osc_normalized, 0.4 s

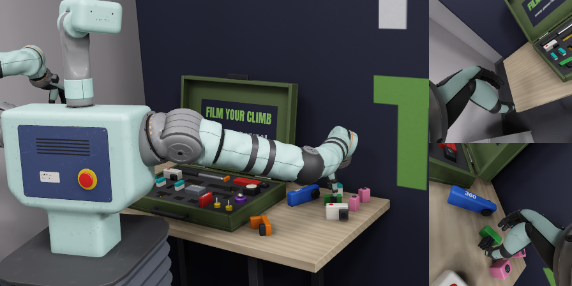R 562 -489 52, 0 0 -100, 96 29 0, 53, tips 12 7 104, 17 72 105, 3 72 105. L 415 311 311, 0 0 -100, -100 0 0, 44, tips 13 -11 105, 18 -68 106, 3 -68 106. Base. Camera -1307 -810 780, 90 33 -29, 32 -94 -6

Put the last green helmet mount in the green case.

[0.004, 0.005, -0.112, 0.000, 0.002, -0.014, -0.08, 0.000, 0.038, 0.000, 0.000, -0.033, 0.000, 0.000, -0.032, 0.000, 0.000, 0.000, 0.000, 0.000, 0.000, 0.000, -0.10, 0.000, 0.000, 0.000, 0.000, 0.000, 0.000, 0.000, 0.000, 0.000, 0.000, 0.000, 0.000]
